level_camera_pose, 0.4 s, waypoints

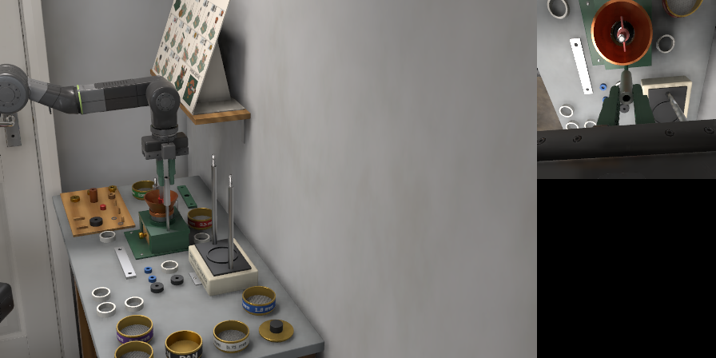R -248 774 1674, 0 100 0, 93 0 37, 16. Base. Camera 989, 1 42 91, 100 -2 0
R438694669500600500593500537016 B500500500

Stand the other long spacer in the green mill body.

R438704669500600500593500537000
